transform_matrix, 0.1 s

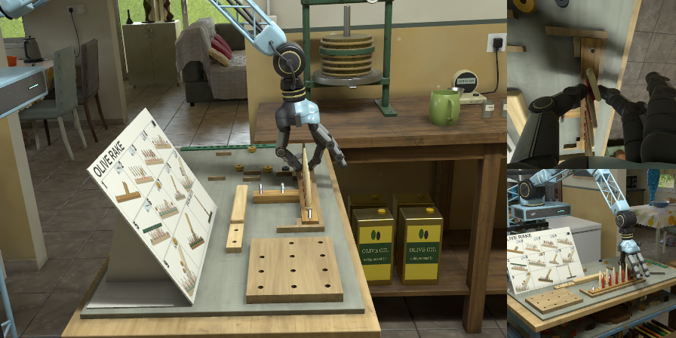R 876 133 79, 12 1 -99, 99 2 12, 9, tips 0 -17 174, 30 99 175, 0 15 178, -30 98 176. Base. Camera 835 -1228 565, -6 94 -34, 100 5 -5
matrix: -0.024 0.993 0.117 0.876 1.000 0.024 0.007 0.133 0.004 0.118 -0.993 0.079; gripper: 0.009; thumb: 0.000 -0.017 0.174; index: 0.030 0.099 0.175; middle: 0.000 0.015 0.178; ring: -0.030 0.098 0.176
base: 0.000 0.000 0.000

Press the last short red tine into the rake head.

matrix: -0.024 0.993 0.117 0.876 1.000 0.024 0.007 0.133 0.004 0.117 -0.993 0.091; gripper: 0.016; thumb: 0.000 -0.022 0.174; index: 0.030 0.107 0.170; middle: 0.000 0.021 0.178; ring: -0.030 0.107 0.171
